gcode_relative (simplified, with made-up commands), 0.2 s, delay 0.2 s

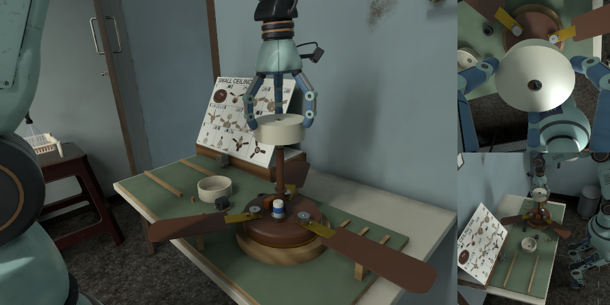R 424 -118 1054, -1 0 -100, -87 -50 1, 98, tips 0 -56 147, 51 29 147, -50 29 146. Base. Camera -77 -395 1198, 72 60 -35, 62 -78 -8

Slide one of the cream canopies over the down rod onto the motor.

G91 G1 X0.6 Y0.9 Z-16.8 A0.0 B0.0 C0.0 S83.5
